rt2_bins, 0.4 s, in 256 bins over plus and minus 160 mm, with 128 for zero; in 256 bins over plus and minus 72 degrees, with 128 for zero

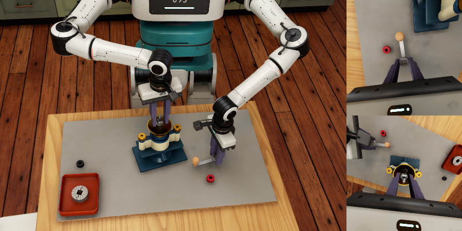R 446 -70 208, 0 0 -100, 29 -96 0, 31. L 491 132 57, 0 0 -100, -95 -32 0, 34. Base. Camera 1342 -95 1254, -66 5 -75, 4 100 3

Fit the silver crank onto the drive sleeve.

0 128 128 136 128 128 128 193 128 128 128 128 128 128 208 128 128 128
